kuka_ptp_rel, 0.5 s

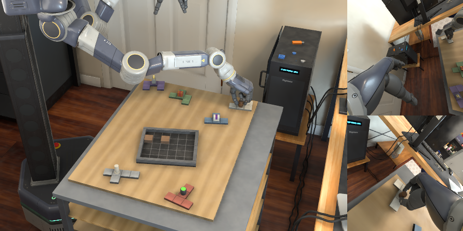R joints 26 68 -68 36 44 -49 26, 731 -308 42, 0 0 -100, 98 -22 0, 8, tips 15 31 124, 16 64 125, 6 44 74, -10 40 67, -22 39 60. L joints -63 72 45 95 -60 -99 -12, 506 14 295, 0 0 -100, -100 0 0, 96, tips 15 12 123, 21 -106 124, 4 -106 125, -13 -107 122, -28 -104 102. Torso joints 522. Base. Camera 231 -1713 1130, 13 78 -62, 99 -17 0

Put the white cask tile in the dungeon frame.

R: PTP_REL {A1 1.03, A2 0.40, A3 0.17, A4 2.03, A5 -0.21, A6 -1.56, A7 0.31}
R: GRIP(0.0)
R: SET_thumb({thumb_x 1.0, thumb_y 8.8, thumb_z -3.0})
R: SET_index({index_x 1.7, index_y -8.2, index_z -3.0})
R: SET_middle({middle_x -0.2, middle_y -0.2, middle_z -3.5})
R: SET_ring({ring_x 0.1, ring_y -0.4, ring_z -3.9})
R: SET_little({little_x 0.8, little_y 0.0, little_z -3.9})
L: PTP_REL {A1 -0.04, A2 -0.01, A3 -0.02, A4 0.05, A5 -0.02, A6 -0.02, A7 0.00}
